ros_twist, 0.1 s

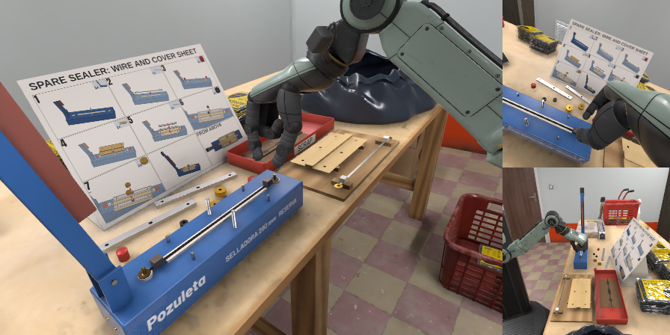R 216 525 121, -24 13 -96, 46 89 1, 11, tips 20 34 149, 21 77 150, 8 52 90, -14 49 80. Base. Camera -239 406 352, 83 28 -48, 27 -96 -9

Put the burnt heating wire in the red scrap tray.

twist: {linear: {x: 0.000, y: -0.013, z: -0.011}, angular: {x: 0.00, y: 0.00, z: 0.00}}
gripper: {position: 0.012}
thumb: {thumb_x: 0.000, thumb_y: 0.000, thumb_z: 0.000}
index: {index_x: 0.000, index_y: 0.000, index_z: 0.000}
middle: {middle_x: 0.000, middle_y: 0.000, middle_z: 0.000}
ring: {ring_x: 0.000, ring_y: 0.000, ring_z: 0.000}
cmd_vel: {linear: {x: 0.000, y: 0.000}, angular: {z: 0.00}}
